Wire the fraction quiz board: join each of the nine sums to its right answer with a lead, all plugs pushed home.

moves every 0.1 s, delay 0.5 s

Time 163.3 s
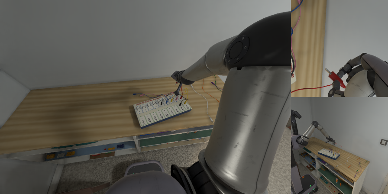C552 R554610363550579535442500582001t514529589i516546591m506537553r492536547e545518281 E492552

R517562511518491491500
R514549514519493493500
R511535513515496495500
R508524511510498497500
R504514507
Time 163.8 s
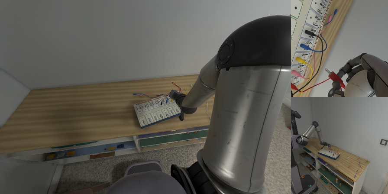C552 R552624345553559561422506562001t514529589i516546591m506537553r492536547e544523288 E492552

hold
R500501501
hold
hold
hold
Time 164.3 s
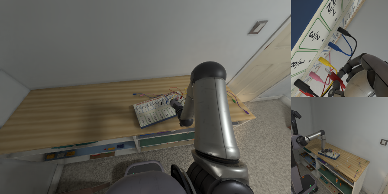C552 R558644350551539577417501555001t514528590i516546591m506537553r492536547e548551305 E492552

R499503498504500497500
R498507497508500495500
R497510497509500494500
R497510497507500495500
R498509498504500497500
R499507499
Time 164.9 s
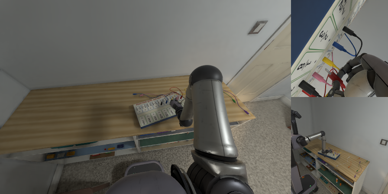C552 R559646351551537577417500555001t514528590i516546591m506537553r492536547e548554306 E492552

R499505499
R499504499
R498502498
R498502496
R498502496
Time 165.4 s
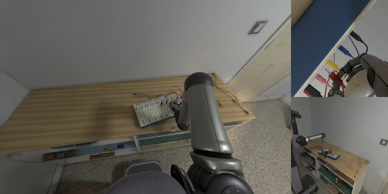C552 R558650351553526580417500555001t514528590i516546591m506537553r492536547e547562308 E492552

hold
hold
hold
hold
R499500497498500501500
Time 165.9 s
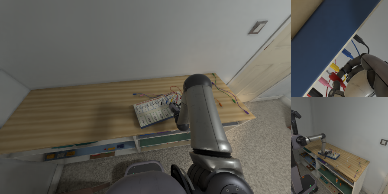C552 R558651350553526581417500555001t514529589i516546592m506537553r492536547e547564309 E492552

R498501496497500502500
R498502495496500503500
R499503495496500503500
R500504496495500503500
R500506498495500503500
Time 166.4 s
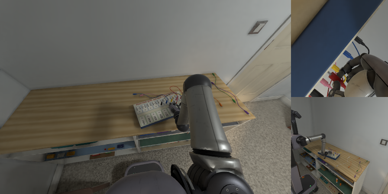C552 R558652350553526580417500555001t514529590i516546592m506537553r492536547e547564309 E492552

R500507498
R500507499
R500508498t505516492i504484489
R501507499
R501505499499500500500
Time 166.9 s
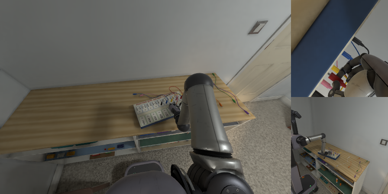C552 R558653349552533579417500555001t514529590i516546592m506537553r492536547e548563308 E492552

hold
hold
R499502499t503512494i503487492
R497499499t501504498i501495497e503499499
R493497493t500499500i500501500
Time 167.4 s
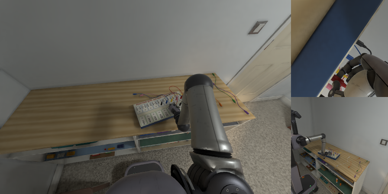C552 R558655349552535578417500555001t514529590i516547592m506537553r492536547e548564309 E492552

R489494487t500498500i500502500
R486490481t500497500i500503500
R486486480t500494500i499509500m500500502r500499502
R488482484t500494501i499509500m500500505r500499504
R490476490499500501500t500496500r500498505
R489464495494502504500m500500505r500499505
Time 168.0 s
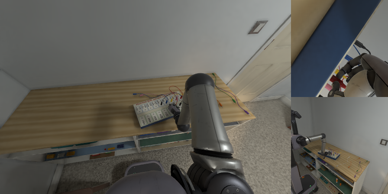C552 R557654347552536578417500555003t514527590i515547592m506537553r492536547e548563308 E492552

R487452500487505509500m500500504r500499504
R483444507479508515500m500499504r500500503
R480442514474509520500
R477444522471510523500e516428437
R476448529471511524500
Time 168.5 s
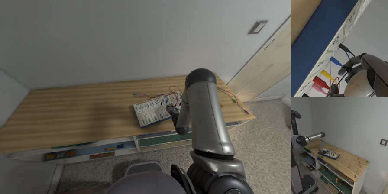C552 R552647341551537577417500555013t514521590i515557592m506537558r492534551e547557307 E492552

R476453533473510524500
R477458533477508521500
R481466527483506517500
R485475520488504512500
R491485512
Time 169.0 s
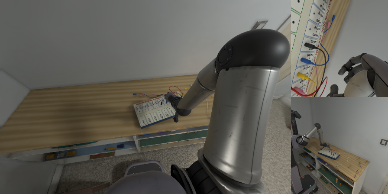C552 R544627346546571554424500565013t514521590i514557592m506536562r492534555e548525290 E492552

hold
hold
hold
R499499499
hold
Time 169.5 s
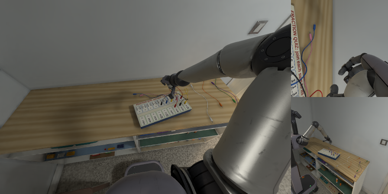C552 R536612357529592527431500573013t514521590i514557592m506536562r492534555e554518279 E492552

B501502505
B505508519
B509514535
B511518544
B510517541
B506511526
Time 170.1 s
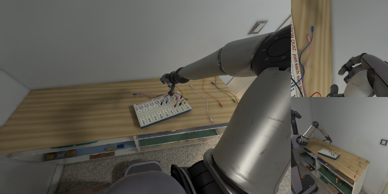C552 R535611358527593526431500573013t514521590i514557592m506536562r492534555e555518280 E492552

B503505513
B505506518
B510512533
B513516543
B512516541
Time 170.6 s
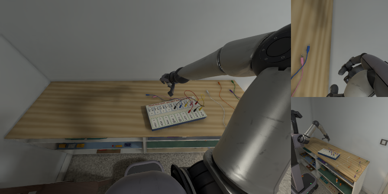C552 R536611358528593526431501573013t514521590i514557592m505536562r492534555e557518278 E492552

B508511528
hold
hold
hold
hold
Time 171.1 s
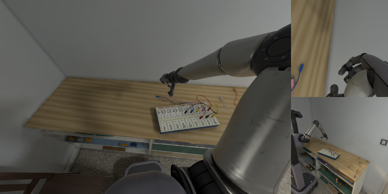C552 R535611358528593526431500573013t514521590i514557592m506536562r492534555e557518278 E492552

hold
hold
hold
hold
hold
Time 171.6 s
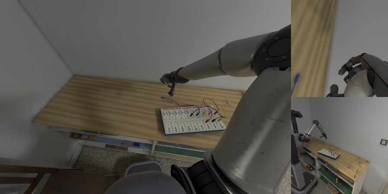C552 R535611358527593526431500573013t514521590i514557592m505536562r492534555e554518280 E492552

hold
R500505502499504503500
R502512505497509506500
R504522510495517511500
R506532514493523514500
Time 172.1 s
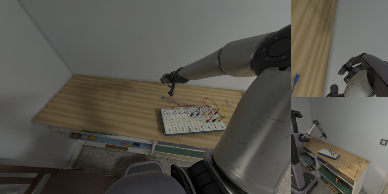C552 R535611358527593526431500573013t514521590i514557592m505536562r492534555e555518280 E492552

R508541519492529516500
R510548521491533517500
R511554523492536516500
R511557524494538514500
R510557523497537509500
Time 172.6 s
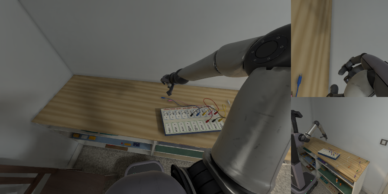C552 R536616360522596519441498581013t514521590i514557592m505536562r492534555e555521283 E492552

R509553521499533505500
R506544517500525502500
R504532512501516502500
R502519507502508501500
hold
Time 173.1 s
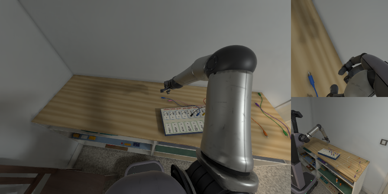C552 R540638369504600500488500599013t514521590i514557592m505536562r492534555e550535297 E492552

hold
hold
hold
R497508500500501500500
R495517500500503500500
